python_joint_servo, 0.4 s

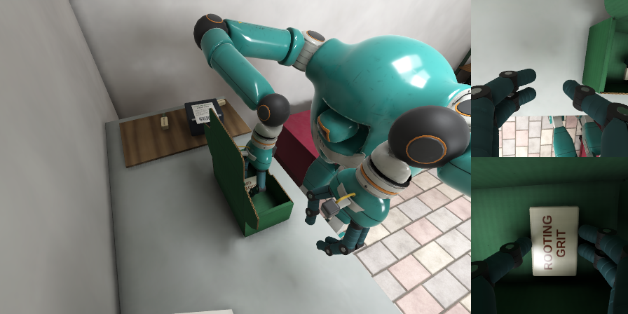R joints 125 47 -92 117 -95 77 18, 446 -29 24, 24 -3 -97, -15 -99 -1, 51, tips 0 -28 145, 12 40 147, -12 40 147. L joints 99 85 -50 126 -80 87 -28, 446 202 135, 22 -16 -96, -12 -98 14, 29, tips 0 23 145, 12 -23 146, -12 -22 146. Torso joints 395. Base. Camera 690 300 530, -38 -61 -70, -85 53 0
right.servo_j([2.181, 0.816, -1.597, 2.050, -1.657, 1.338, 0.307])
right.gripper.move(0.051)
right.move_thumb(0.000, -0.028, 0.145)
right.move_index(0.012, 0.040, 0.147)
right.move_middle(-0.012, 0.040, 0.147)
left.servo_j([1.731, 1.483, -0.865, 2.204, -1.398, 1.512, -0.489])
left.gripper.move(0.029)
left.move_thumb(0.000, 0.023, 0.145)
left.move_index(0.012, -0.023, 0.146)
left.move_middle(-0.012, -0.022, 0.146)
torso.move(0.395)
base.move(0.000, 0.000, 0.000)

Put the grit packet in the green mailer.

right.servo_j([2.181, 0.817, -1.597, 2.050, -1.658, 1.337, 0.306])
right.gripper.move(0.068)
right.move_thumb(0.000, -0.041, 0.145)
right.move_index(0.012, 0.043, 0.147)
right.move_middle(-0.012, 0.047, 0.147)
left.move_thumb(0.000, 0.024, 0.145)
left.move_index(0.012, -0.022, 0.146)
left.move_middle(-0.012, -0.023, 0.146)
